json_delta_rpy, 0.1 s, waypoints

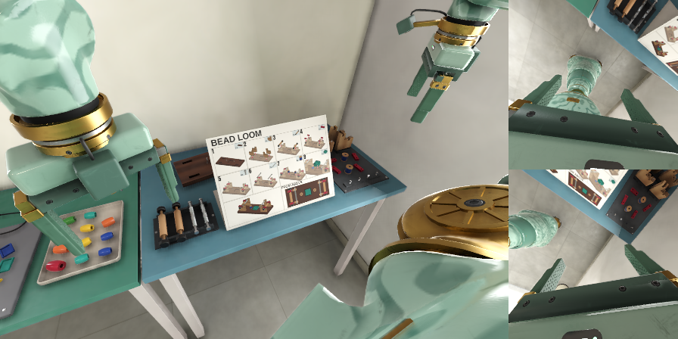R 212 -626 415, 8 -4 -100, 43 -90 7, 110. L 344 -53 390, 0 0 -100, 0 -100 0, 110. Base. Head -42 41. Camera 101 -56 626, 56 -50 -66, -66 -75 0

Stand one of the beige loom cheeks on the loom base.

{"right": {"position": {"x": -31.0, "y": -39.7, "z": -74.6}, "rotation": {"roll": 1.0, "pitch": 3.0, "yaw": 24.7}}, "left": {"position": {"x": -0.4, "y": -0.5, "z": -1.0}}}
